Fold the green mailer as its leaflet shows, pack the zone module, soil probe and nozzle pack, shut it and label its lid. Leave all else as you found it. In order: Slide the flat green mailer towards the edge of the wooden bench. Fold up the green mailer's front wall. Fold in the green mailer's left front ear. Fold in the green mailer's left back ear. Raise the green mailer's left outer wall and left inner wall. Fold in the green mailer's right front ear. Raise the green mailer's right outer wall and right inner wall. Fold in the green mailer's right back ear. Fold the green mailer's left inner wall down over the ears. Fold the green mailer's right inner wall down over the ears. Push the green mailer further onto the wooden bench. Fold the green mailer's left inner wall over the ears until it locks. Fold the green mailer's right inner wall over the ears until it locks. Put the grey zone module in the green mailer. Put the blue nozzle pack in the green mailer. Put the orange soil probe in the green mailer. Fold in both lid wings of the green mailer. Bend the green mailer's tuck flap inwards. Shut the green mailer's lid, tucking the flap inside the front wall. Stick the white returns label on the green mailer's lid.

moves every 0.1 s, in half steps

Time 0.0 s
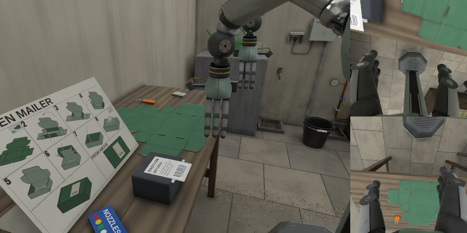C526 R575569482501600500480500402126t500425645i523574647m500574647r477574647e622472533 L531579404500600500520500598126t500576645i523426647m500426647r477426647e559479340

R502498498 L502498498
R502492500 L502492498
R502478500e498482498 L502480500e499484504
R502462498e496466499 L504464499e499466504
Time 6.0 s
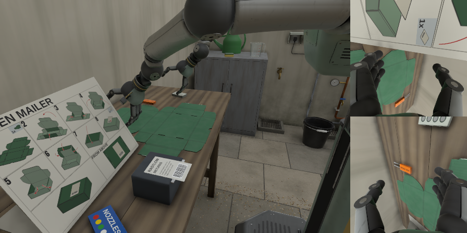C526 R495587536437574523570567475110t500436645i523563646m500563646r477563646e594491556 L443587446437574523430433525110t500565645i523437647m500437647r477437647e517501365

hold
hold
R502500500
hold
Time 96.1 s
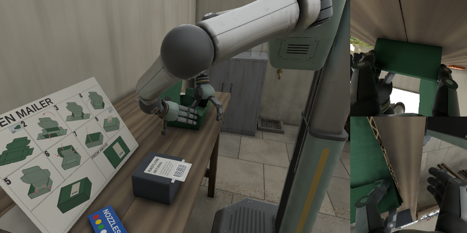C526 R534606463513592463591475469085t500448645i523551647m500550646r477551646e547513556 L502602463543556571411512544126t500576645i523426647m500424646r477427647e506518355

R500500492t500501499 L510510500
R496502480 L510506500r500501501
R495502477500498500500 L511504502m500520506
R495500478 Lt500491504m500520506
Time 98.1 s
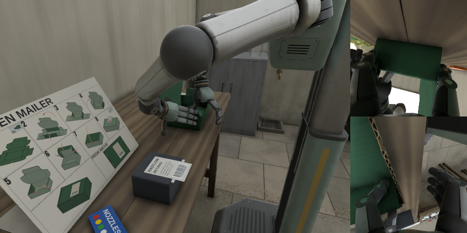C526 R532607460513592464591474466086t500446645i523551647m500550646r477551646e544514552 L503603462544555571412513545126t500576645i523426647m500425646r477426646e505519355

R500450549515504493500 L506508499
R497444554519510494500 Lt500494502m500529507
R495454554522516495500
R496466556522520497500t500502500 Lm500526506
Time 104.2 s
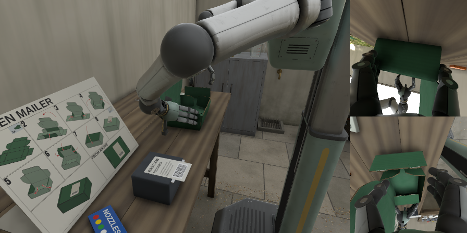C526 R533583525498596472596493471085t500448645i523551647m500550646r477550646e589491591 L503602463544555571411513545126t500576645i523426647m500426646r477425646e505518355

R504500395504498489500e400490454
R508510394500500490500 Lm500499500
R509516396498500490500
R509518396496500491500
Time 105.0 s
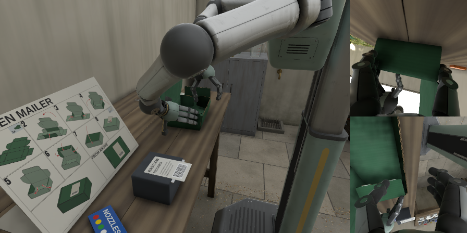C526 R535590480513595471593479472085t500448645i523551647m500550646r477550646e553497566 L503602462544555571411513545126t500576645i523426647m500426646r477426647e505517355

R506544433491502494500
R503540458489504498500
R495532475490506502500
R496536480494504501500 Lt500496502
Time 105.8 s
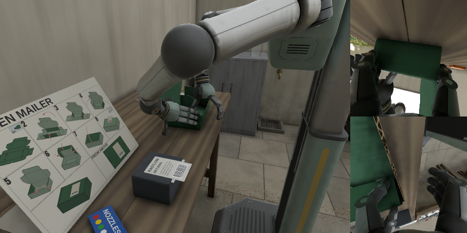C526 R534606463514592463592474470085t500448645i523551647m500550646r477550646e546512556 L503602463543555571411512544126t500576645i523426647m500425646r477427647e506518354

R495504475 L504508501
R495500478 L505506503t500495502
R496498482 L505506503m500502501r500517504
R497498484 Lr500516504
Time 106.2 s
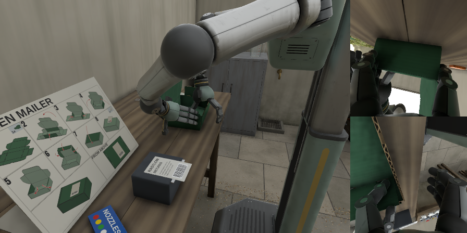C526 R532607459514592463592474470085t500448645i523551647m500550646r477550646e544513551 L503602463543555571411512544126t500576645i523426647m500425646r477428648e506518354

R496500480 L505508503
R496502482 L505512503m500503501
R497506486 L507518505r500514504
R499508486t500499500 L509522502m500506502r500512504
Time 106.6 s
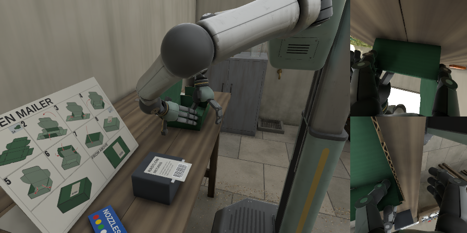C526 R532607458512592464591475467083t500449645i523551647m500550646r477550646e543513550 L502603463543555571411512545126t500575645i523426647m500422645r477430648e505518355

R499508488 L509526502
R499508488t500498500 L510532500m500508503r500511503
R498508488 L510532498t500497501m500510504r500511503
R499506488t500498501 Lm500512505r500511503
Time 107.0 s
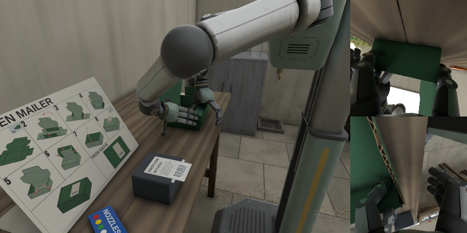C526 R532609458512592464591475467084t500449644i523551647m500550646r477550646e543514550 L502604463544555571412513545126t500575645i523426647m500420644r477429647e505519356

L509528496m500513506r500510503
Rt500498501 Lt500498501m500515506
Lm500516506r500509503
R498500490 Lm500517507
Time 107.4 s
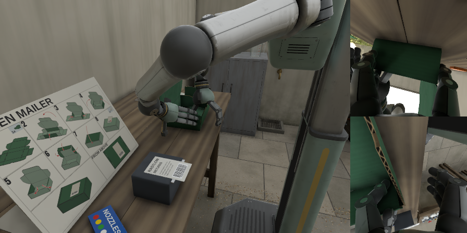C526 R532609458512592464591475467084t500448645i523551647m500550646r477550646e543515550 L503604463545555571412514545126t500575645i523426647m500420644r477428647e505519356

R502502500 Lm500518507
R504502509 L509524496501496512500m500520507r500508503
R508500519498496498500t500498500 L509518494m500521507r500507502
R508496521t500499500 L507512492500496510500m500521507
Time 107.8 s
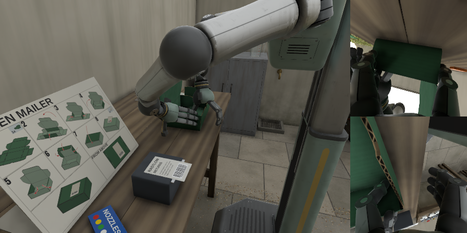C526 R533609459513592463592475469086t500447645i523551647m500550646r477550646e545515552 L503604463545555571412515545126t500576645i523426647m500421645r477429648e505519356

R505496515t500501500 L505504495m500522508r500505502
R503498505 L503498495500498508500r500504501
L503492493m500521507r500502501
L501490496m500520506r500501500
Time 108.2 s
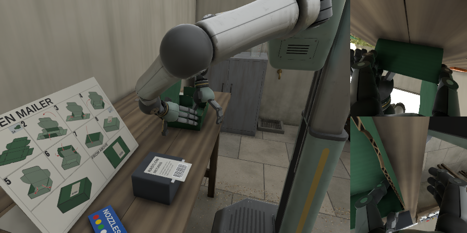C526 R533609461513592462592474470085t500447645i523551647m500550646r477550646e546515554 L503603462545556570412515545126t500577644i523426647m500425647r477432649e505518355

L500492498503498503500t500494503m500519505r500499500
Lm500510502r500498499
Lt500501500m500492497r500495498
Lt500502499m500485496r500495498
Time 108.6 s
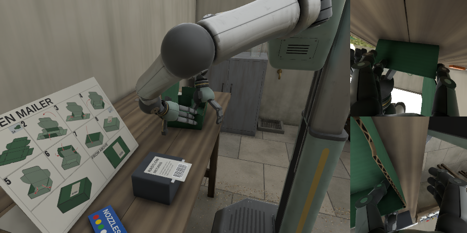C526 R533609461513592463592474470085t500447645i523551647m500550646r477550646e546514554 L503602461543556571411513544114t500573646i523426647m500441651r477430648e506518354

Lm500486496
Lt500502499m500491497
R505500503
R505502503
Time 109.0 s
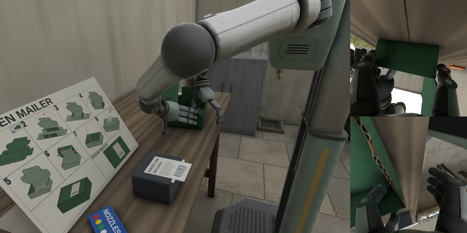C526 R533609461513592463592474470085t500447645i523551647m500550646r477550646e546514554 L503602461543556571411513544126t500575645i523426647m500427647r477426647e506518354

hold
hold
hold
R502466528504492499500e498462509 L499494478491494506500
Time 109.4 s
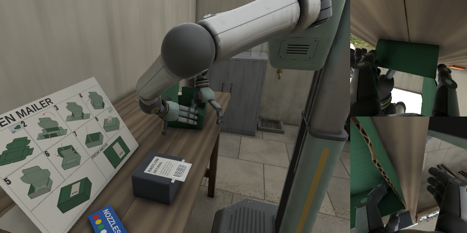C526 R534608462514592463592474470085t500447645i523551647m500550646r477550646e546515554 L503602461543556571411513544126t500576645i523426647m500426647r477426647e506518353

R500436557510486500500 L501488455484490510500
R498432576511486502500 L517484455477490509500
R499444582507490505500 L535482472473492508500
R495454593506492507500 L544480487469492507500e499470494
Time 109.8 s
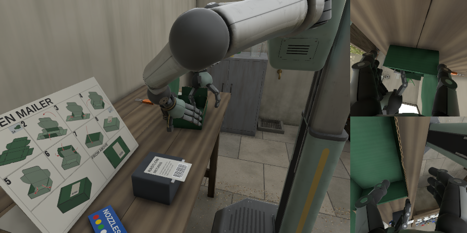C526 R533595479515594470595478477085t500447645i523551647m500550646r477550646e550501562 L507599452533571562407513534126t500576645i523426647m500426647r477426647e510512346

R493462602504494509500 L548476496469494507500
R493466604502496512500 L548472506469496507500
R493468602502498512500 L546468513467498507500
R493476602500500510500e573474556 L539464520467498507500
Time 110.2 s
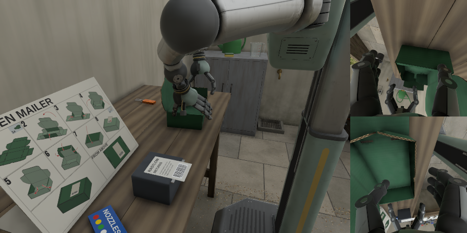C526 R530587502507596472597487479085t500447645i523551647m500550646r477550646e564493577 L516593453527586544405516527126t500576645i523426647m500426647r477426647e506506350

R494486606498500511500 L536466527466498505500
R494490608497502513500 L536474535466500505500
R494492608495504513500 L536482545466500505500
R494494608495504513500 L536494556466500505500
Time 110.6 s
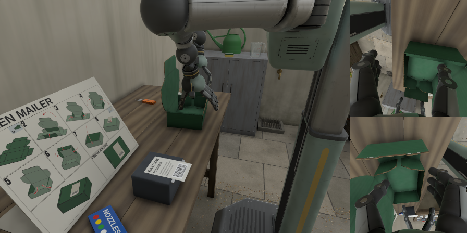C526 R529585525498595469597495478085t500447645i523551647m500550646r477550646e584492589 L524588461522595521404518523126t500576645i523426647m500426647r477426647e495500372

R496500607494504511500 L536506562466500505500e468480666
R503518600490502510500e574512523 L534516562468500505500e486486666
R508540586486502509500 L531524561472500504500e500486653
R509560561485500507500 L525540552480500502500e513490628
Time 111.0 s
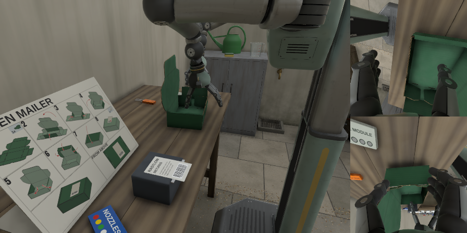C526 R529591546490591460597500476085t500447645i523551647m500550646r477550646e602495594 L531593475519598499404519518126t500576645i523426647m500426647r477426647e492496407

R508574539488500502500 L517554543488500502500e514514595
R503582514492500502500 L511564532e515538560
R499580494495500503500 L507566525e511546545
R499548486 L505550515
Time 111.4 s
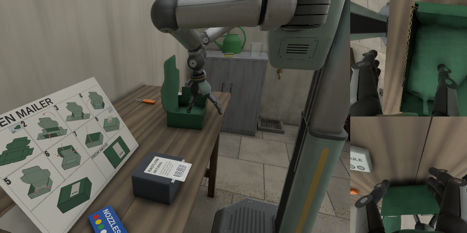C526 R530609549489588454597500477085t500447645i523551647m500550646r477550646e601502594 L533607482519598495403519517126t500576645i523426647m500426647r477426647e495502423

R499518484 L505534505
R499502484 L504522499
R501500484 L502522500t500499500
R497492484498500500500 L500522500
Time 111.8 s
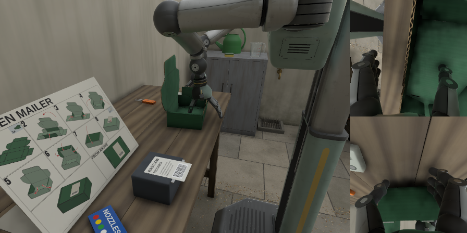C526 R530610546489588455597501477085t500447645i523551647m500550646r477550646e599504594 L534610482516599496403516517126t500578644i523426647m500426647r477426647e496505425

R493484485494500499500 L498518498499502494500
R493480485492500500500 Lt500497501
R495480485494500501500
R498486488496500501500 Lt500497502
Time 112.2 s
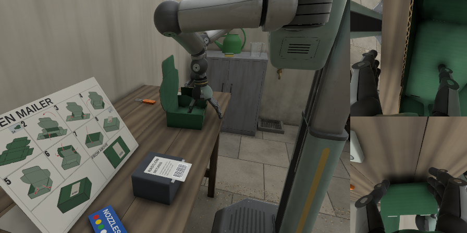C526 R529606543488586451597500477085t500447645i523551647m500550646r477551646e600503594 L533610483513599497402514517126t500577644i523426647m500426647r477426647e496505426

R499494494498502500500
hold
Lt500497501
R498500498498500500500
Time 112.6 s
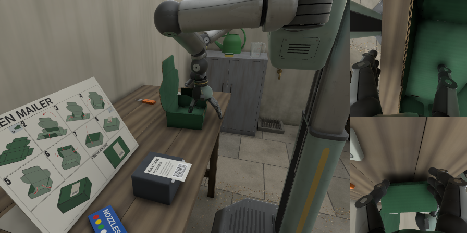C526 R529605543488586450597500477085t500447645i523551647m500550646r477551646e600503594 L533610483513599497402514517126t500576645i523426647m500426647r477426647e496505426

R497506497485498497500r500499501
R497514497474498493500
R497516497468496493500
R497514495468494494500
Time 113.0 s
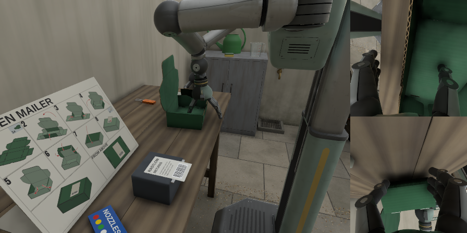C526 R529608542493574433598491480085t500447645i523551647m500550646r477551647e597507593 L533610483513599497402514517126t500576645i523426647m500426647r477426647e496505426

R494508491477488497500 Lt500496502
R493498487484484499500r500499500
R495488485490488502500
R499484486495498505500
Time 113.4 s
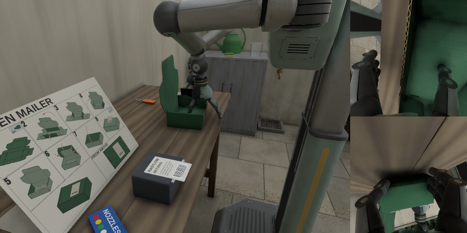C526 R527607539499566425599490490085t500447645i523551647m500550646r477550647e590509590 L533610483513599497402514517126t500576645i523426647m500426647r477426647e496505426

R499480484495502507500
R499482484495504505500
R498488490r500500499
R499496496
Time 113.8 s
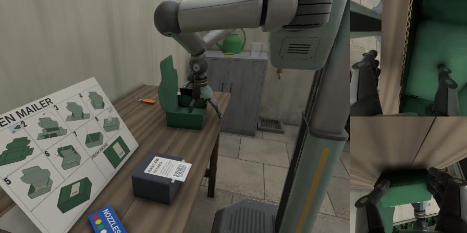C526 R527604537495564423599493488085t500447645i523551647m500550646r477550647e594509592 L533610483513599497402514517126t500576645i523426647m500426647r477426647e496505426

Rt500501499
Rr500501500
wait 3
R497498497
R497498497500500502500
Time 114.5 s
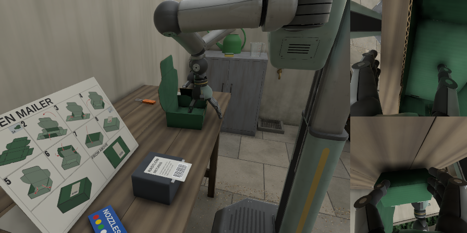C526 R527604537495564423599493488084t500448644i523551647m500550646r477551646e594509592 L533610483513599497402514517126t500576645i523426647m500426647r477426647e496505426

Rt500500501
R500500498t500499501
hold
R498496492498502500500
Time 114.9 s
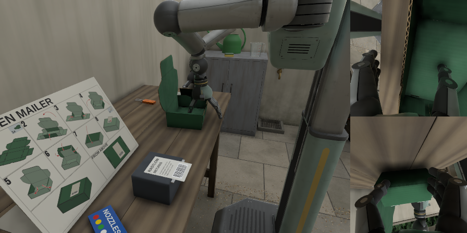C526 R527604536495564423599494488084t500448645i523551647m500550646r477551646e594509592 L533610483513599497402514517126t500576645i523426647m500426647r477426647e496505426

R496486480495506505500
R496482472493508506500
R495482468493508504500 Lt500496501
R493484467493508504500
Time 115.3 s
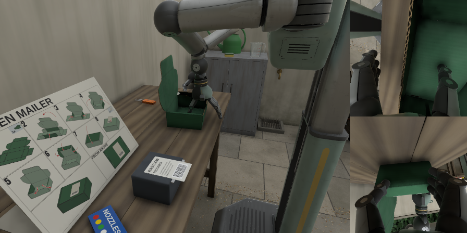C526 R526601531489560421598496483085t500448645i523551647m500550646r477551646e598510593 L533610483513599497402514517126t500576645i523426647m500426647r477426647e496505426

R493490467494510501500
R493492467496508501500
R493498465496506501500
R494504473498504500500
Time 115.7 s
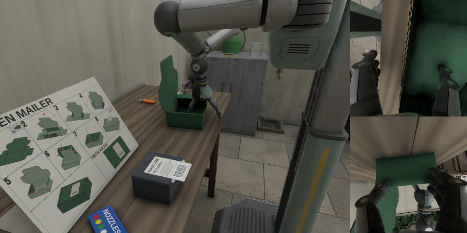C526 R524599524483557420597496477085t500448645i523551647m500551646r477551646e600512593 L533610483513599497402514517126t500576644i523426647m500426647r477426647e496505426

R497512486500502502500 Lt500495502
R498516490
R498518490m500499501 Lt500495503
R500520492
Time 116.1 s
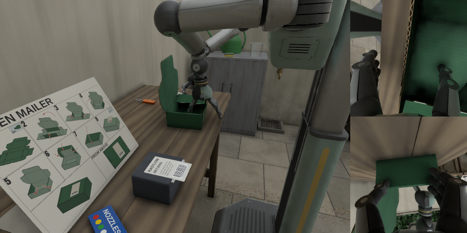C526 R524601524483557419597496477087t500448645i523551647m500552646r477552646e600514592 L533610483513599497402514517126t500576645i523426647m500426647r477426647e496505426

hold
Rm500497502r500498501
hold
hold
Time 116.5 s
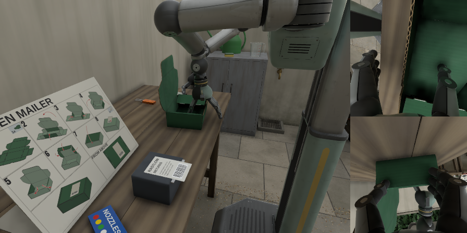C526 R524601524483556419597495477087t500447645i523551647m500552646r477552646e599514592 L533610483513599497402514517126t500576645i523426647m500426647r477426647e496505426

Rt500501499m500496501r500497501 L502494498
L502472500501502485500
R502514489505502505500 L506448507509502486500
Rm500495501r500496501 L510434516516500488500t500501499
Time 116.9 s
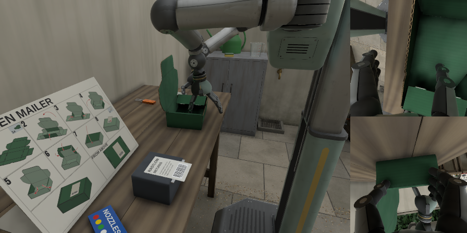C526 R523601523484556419597495477087t500448644i523551647m500553646r477553646e599514592 L534603485519598501404519518126t500572647i523426647m500426647r477426647e495503422

Rm500494501r500495501 L512440528518498490500t500503498
Rt500499501m500494502r500495501 L513450542519500492500t500504498
Rm500494502 L516464556517500494500
Rr500496501 L515480562515500495500e505498523
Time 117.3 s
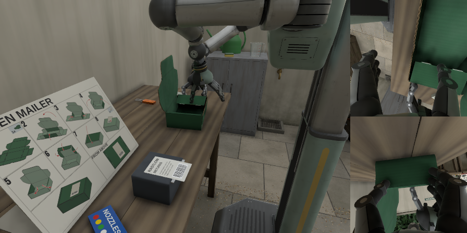C526 R524601523484556419597495477086t500448645i523551647m500551647r477551647e599514592 L537593495525596514404522520126t500575645i523426647m500426647r477426647e494500419

L512506547513500495500
Rm500494501 L505528523510500498500
Rr500496500 L503542516
R501514496 L506544517504500499500
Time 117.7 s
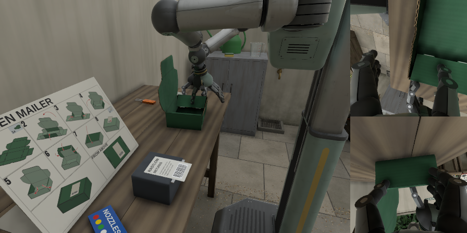C526 R524601523484556419597495477086t500447645i523551647m500551647r477551647e599514592 L539599502526595519405522522126t500576645i523426647m500426647r477426647e495504422

R501510496511502504500 L507538523
R501506496517502503500m500494501e498486502 L508530527
R501504496519502502500 L506518529
R501502496519502502500 L508508527
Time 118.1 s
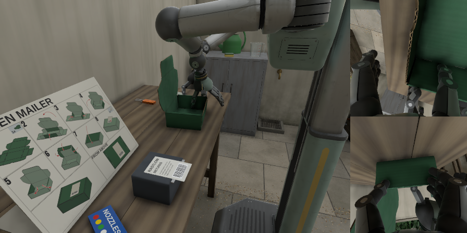C526 R524601523484564425597496476085t500447645i523551647m500550647r477550647e599511593 L540605508526595519405522521126t500576645i523426647m500426647r477426647e497509428

R501502496513500503500 L507500523
Rt500501500 L507500523
R501506494503500503500m500497501r500498500 L507500521t500498501
Rr500499500 L507500523
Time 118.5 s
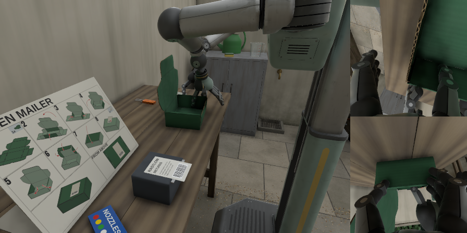C526 R524600523484567427597497476084t500447645i523551647m500548647r477549647e599510593 L541605510525595519404521518126t500577644i523426647m500426647r477426647e499510431

L507500525
R500508490m500498500 L507500525t500497501
R500512490t500502499m500499500r500499500 L508502517
R502518489r500501500 L507504515
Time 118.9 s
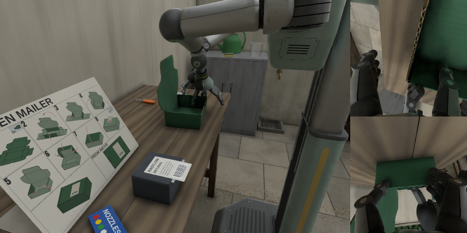C526 R524601524484567427597497475084t500447645i523551647m500549646r477549646e599510593 L541606512524595519404521517126t500578644i523426647m500426647r477426647e500510434

R501522487501498506500t500502500m500499501 L507506513t500496502
R502528489 L507508513
R504532489 L507510513t500495503
R504536489505498505500m500498502 L505512513t500494503
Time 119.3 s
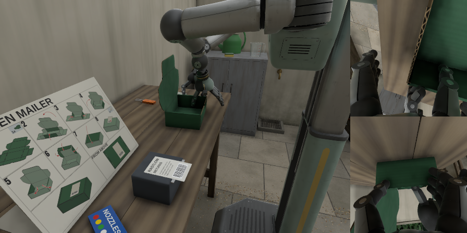C526 R523601524483565426597497475085t500448644i523551647m500550645r477550646e599511593 L541607512523595520403520517126t500578644i523426647m500426647r477426647e500511434

R504536489t500502501
L505508513t500493503
Rm500497503 Lt500493503
Lt500493503
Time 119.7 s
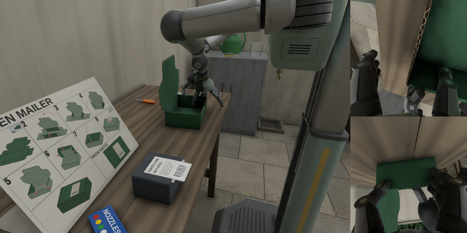C526 R523601524483565426597496475086t500448645i523551647m500551645r477551646e598511593 L541607513522595520403519517126t500577644i523426647m500426647r477426647e500511434

Rt500501501m500497504 Lt500493503
R504532489r500499501 L506506509
R504532491m500496504 L505506505t500492503
R503532493 L504506501
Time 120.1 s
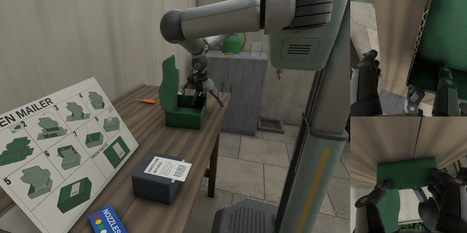C526 R523601524484565426597495475086t500449645i523551647m500552646r477552647e598511592 L540607512522595520403519517126t500576645i523426647m500426647r477426647e500511433

R503532495m500495504r500498500 L503504497
Rt500499501m500494504r500497500 L502502491t500493503
Rm500493504r500496500 L501500484
R507524494t500501500i500498500m500496502r500499500 L497496476
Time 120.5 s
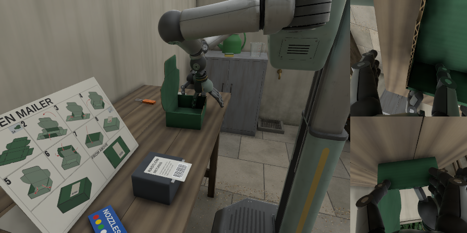C526 R523601524485565425597495476087t500449646i523551647m500553646r477553647e597511592 L540608510525595520404521520126t500571647i523426647m500426647r477426647e499512431

R505516497t500506500i500496501m500495501r500498500 L492494473t500498501
R506508499t500510499i500494500m500493500r500496499 Lt500504499
R506500501t500511499i500495500r500495500 L500498492t500505498
R505492505t500507500m500493501 L502498498
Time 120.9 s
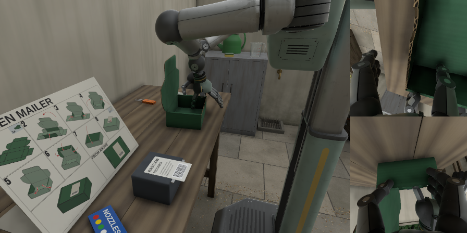C526 R523601524484566427597497476075t500458645i523545647m500550646r477550647e599511593 L539607507527594520405522522126t500574646i523426647m500426647r477426647e497511428

R504486507t500501500i500499500
R503488505t500489500i500505500m500502500r500501499 Lt500502499
hold
L501500496
